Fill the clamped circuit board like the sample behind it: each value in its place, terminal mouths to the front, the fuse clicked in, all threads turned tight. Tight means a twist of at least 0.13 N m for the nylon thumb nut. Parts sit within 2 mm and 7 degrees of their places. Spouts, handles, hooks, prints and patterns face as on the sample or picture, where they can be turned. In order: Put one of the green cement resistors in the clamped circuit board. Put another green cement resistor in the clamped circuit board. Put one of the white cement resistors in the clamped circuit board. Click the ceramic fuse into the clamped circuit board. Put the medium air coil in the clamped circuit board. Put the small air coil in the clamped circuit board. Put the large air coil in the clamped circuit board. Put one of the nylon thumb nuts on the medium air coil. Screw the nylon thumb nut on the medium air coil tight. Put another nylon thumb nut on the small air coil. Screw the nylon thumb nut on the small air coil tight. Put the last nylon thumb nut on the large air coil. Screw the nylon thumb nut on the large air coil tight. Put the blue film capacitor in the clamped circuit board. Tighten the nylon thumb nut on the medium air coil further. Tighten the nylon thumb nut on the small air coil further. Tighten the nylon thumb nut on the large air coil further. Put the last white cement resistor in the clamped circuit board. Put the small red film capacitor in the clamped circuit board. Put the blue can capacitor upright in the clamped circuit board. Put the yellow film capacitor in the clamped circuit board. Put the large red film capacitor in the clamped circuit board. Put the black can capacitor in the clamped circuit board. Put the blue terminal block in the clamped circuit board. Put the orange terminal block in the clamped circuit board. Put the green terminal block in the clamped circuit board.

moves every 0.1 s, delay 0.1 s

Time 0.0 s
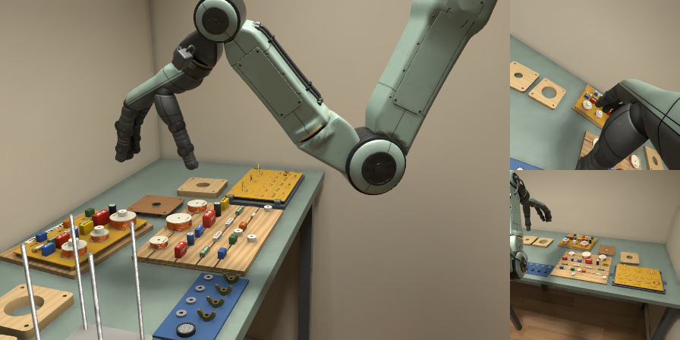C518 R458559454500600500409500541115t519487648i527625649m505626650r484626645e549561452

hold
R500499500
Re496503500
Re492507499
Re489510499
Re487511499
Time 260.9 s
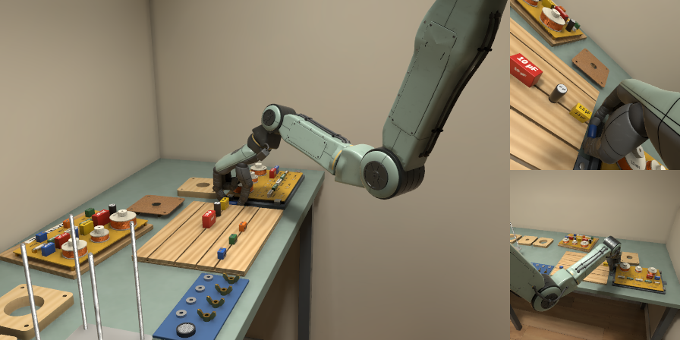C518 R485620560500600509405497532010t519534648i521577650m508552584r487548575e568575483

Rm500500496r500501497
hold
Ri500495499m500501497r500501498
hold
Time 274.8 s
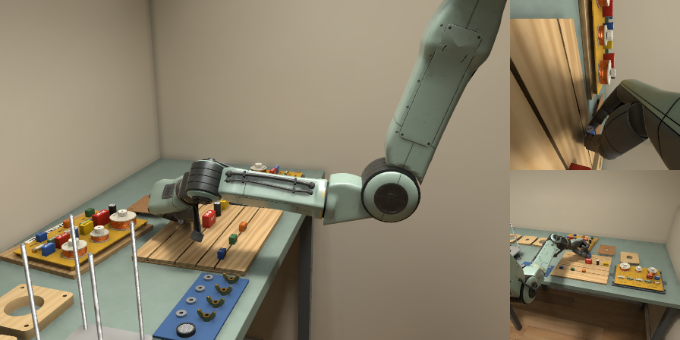C518 R456616524516564575404494526002t519540649i522570651m508552582r487549573e561577461

R500492503488506503500
R501492503485506504500t501505499i501495498r500500499
R501493503485506505500t501504499
R500493504485506505500
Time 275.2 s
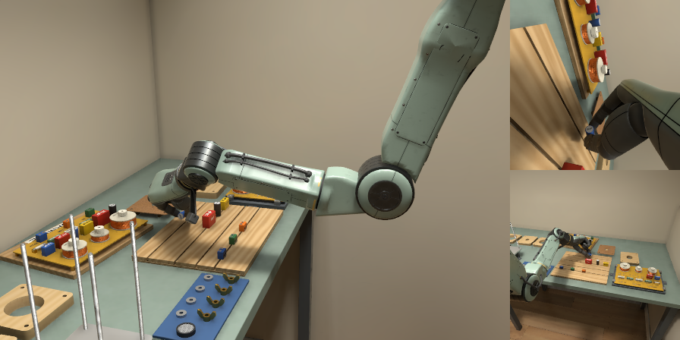C518 R456613525518576563406495533002t519539649i522570651m508552582r487549573e559577463

R500493503485506505500i500496499
R501494504486507506500
R501495504486507507500
R502496504486506507500
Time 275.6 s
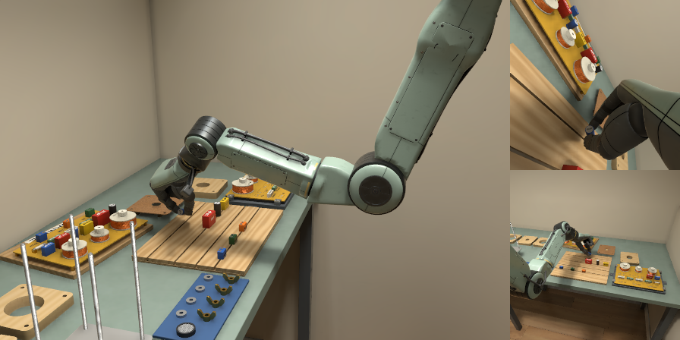C518 R456611526516589543410496543002t519539649i522570650m508552582r487549573e557575466

R502496504486506507500
R502497504486507507500
R502497504487507507500
R502499503487506508500
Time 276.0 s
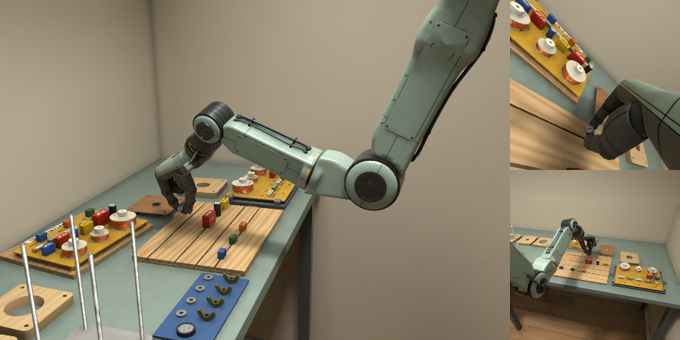C518 R457610526509597521415496553002t519539649i522570650m508552582r487549573e557575470

R502499503487506509500
R503500504487506509500
R503501504487506509500
R503502503488506509500
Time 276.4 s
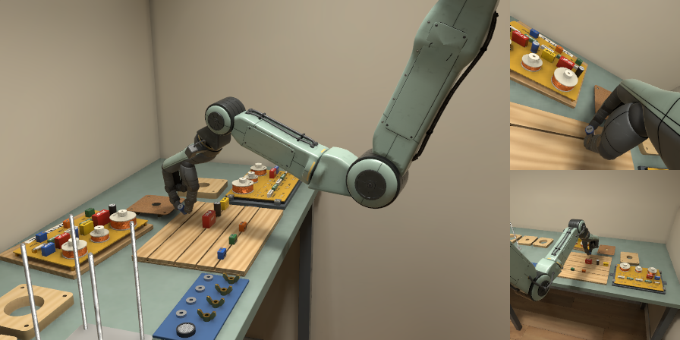C518 R457610527495600498422498562002t519539649i522570650m508552582r487549573e560575473

R503502503488507510500
R503502503488507510500
R503503503489506510500
R503505503489506511500
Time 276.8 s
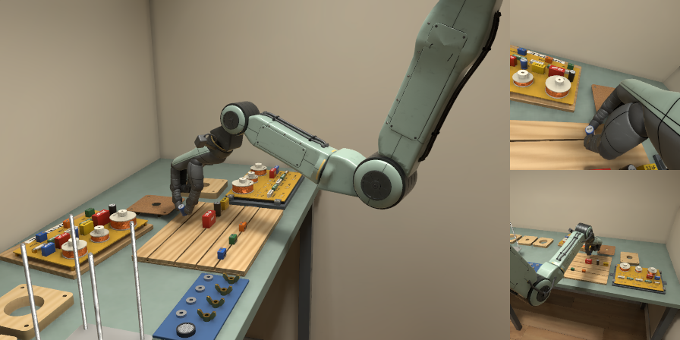C518 R458610527481597482428499569002t519539649i522570650m508552582r487549573e563576473

R503505503489507511500
R503505502489506511500
R503506502490506512500
R503506502490506512500
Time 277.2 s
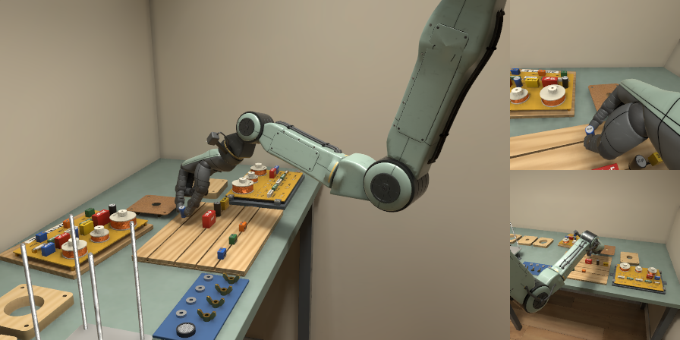C518 R458612528461586468436500577002t519539649i522570650m508552582r487549573e570578472

R503506501491506511500t500505499
R502504501495504507500
hold
Rt500504499
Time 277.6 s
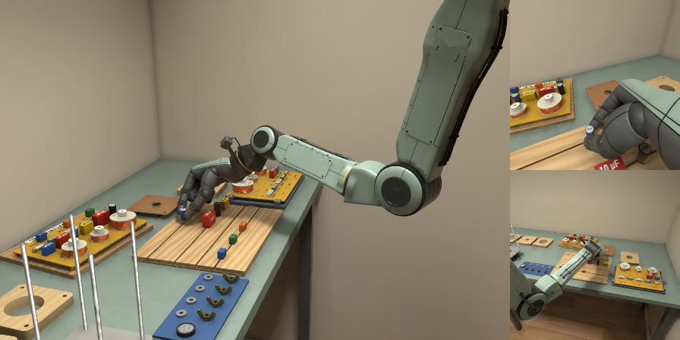C518 R459614528448577462441500581002t519540649i522570650m508552582r487549573e573579470

R499500500500500500500
hold
R499500501500496499500
R498500501500491499500
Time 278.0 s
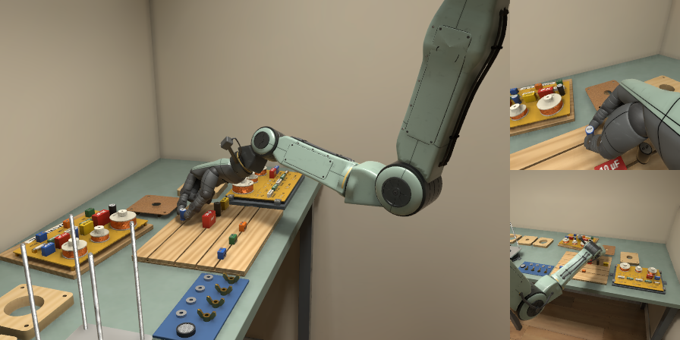C518 R459614528448577462440500580002t518540649i522570650m508552582r487549573e573579470

R498501501500489499500
R498501502500490499500
R499502501500494499500
R500502500
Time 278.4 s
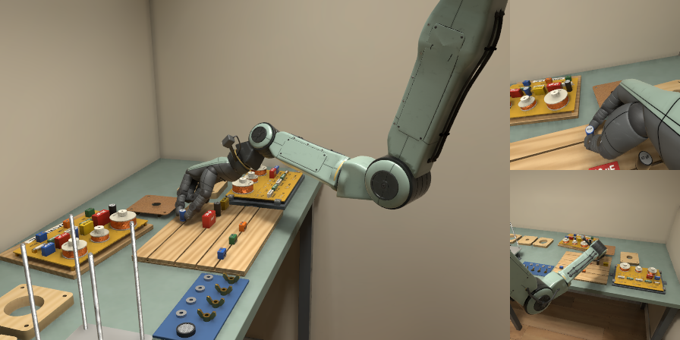C518 R458614529456578455429501570002t518540649i522570650m508552582r487549573e569577476

R501504499
R500503500
R500502500
hold
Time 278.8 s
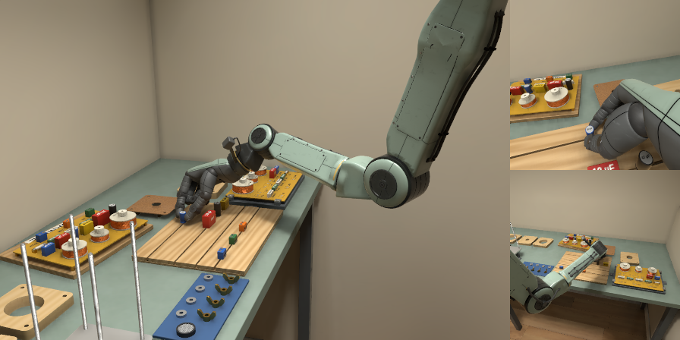C518 R458616529456578455429501570002t518539649i522570650m508552582r487549573e569577476

hold
hold
R500501500
R500502500
hold
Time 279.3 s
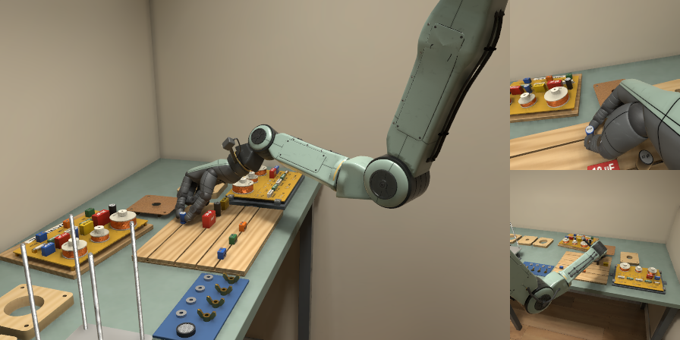C518 R458616529456578455429501570002t518540649i522570650m508552582r487549573e569577476

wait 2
Rt500502499i500498499
Rt501500500i500499500
Rt500499500i500501500
Ri500501500
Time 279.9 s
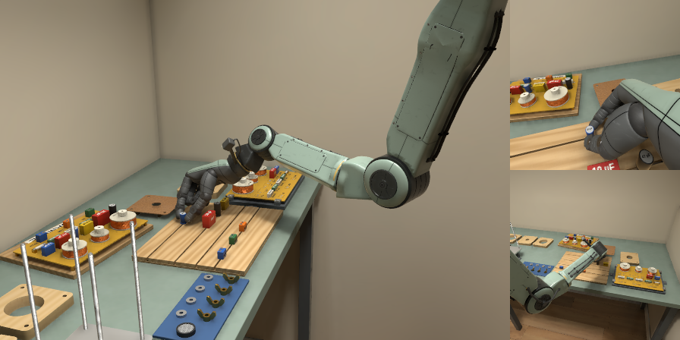C518 R458616529456578455429501570003t519539649i521571651m508552582r487549573e569577476

Rt500499500i500501500
Rt500499500i500502500
Rt500495500i499505500
Ri499507500m500500503r500499503
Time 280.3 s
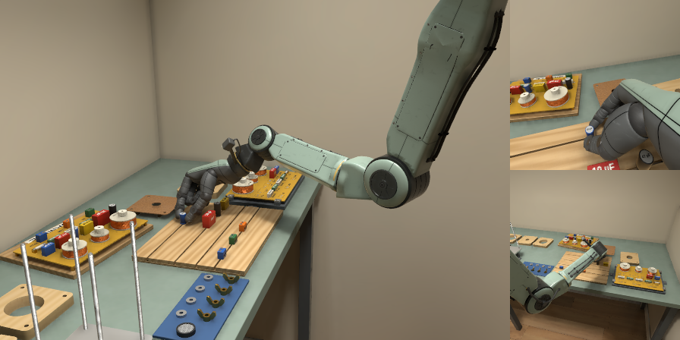C518 R458616529456578455429501570006t519537649i521572650m508552582r487549573e569577476

Rt501497500m500499504r500499505
Rt501500500m500499504r500499505
Rm500500503r500500504
Rm500500503
